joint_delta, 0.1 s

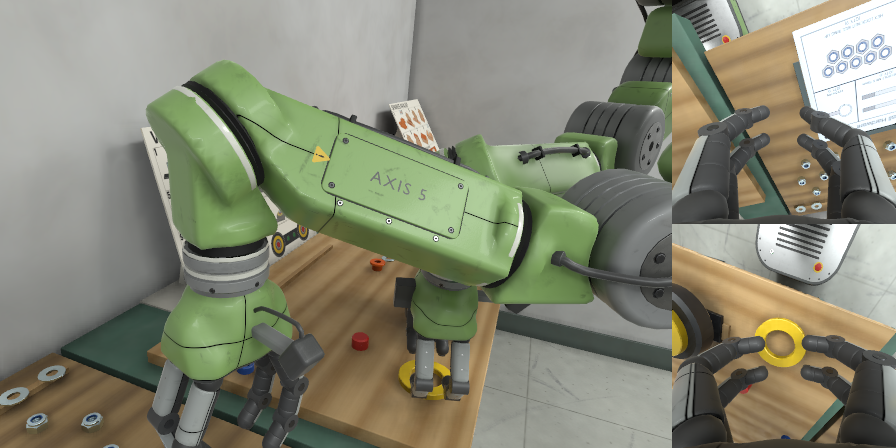R joints -61 -10 65 38 35 -126 -5, 310 134 43, 8 -21 -97, -32 92 -22, 36, tips 18 -26 131, 18 26 130, -18 26 131, -18 -26 130. L joints 26 -17 56 71 55 -141 -82, 429 365 90, 0 0 -100, 35 94 0, 33, tips 19 25 147, 18 -24 146, -18 -25 146, -18 25 147. Torso joints 737. Base. Camera 246 611 387, 36 -87 -33, -92 -39 4

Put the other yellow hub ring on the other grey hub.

R500500500500500500500501t500500500i500500500m500500500r500500500 L500500500500500500500509t500510500i500487500m500487500r500512499 B500500500
